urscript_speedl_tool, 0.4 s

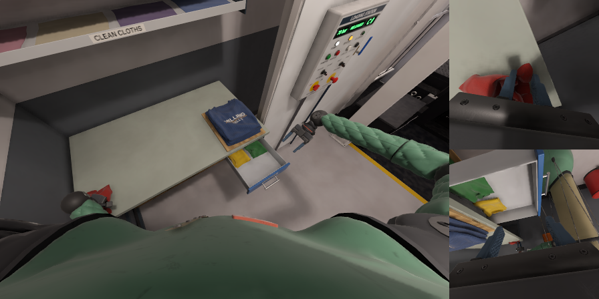R 387 752 494, -60 71 -37, 53 0 -85, 80. L -629 836 140, -12 99 2, -14 0 -99, 29. Base. Head 0 58. Camera 1665, 0 85 53, 100 0 0

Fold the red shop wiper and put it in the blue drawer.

speedl(in_tool([0.000, 0.000, 0.000, 0.00, 0.00, 0.00]), a=5) # right
rq_move(70) # right
speedl(in_tool([0.002, 0.002, 0.030, -0.01, 0.00, 0.06]), a=5) # left
rq_move(188) # left
set_base([0.000, 0.000, 0.000])
set_head([0.00, 0.00])
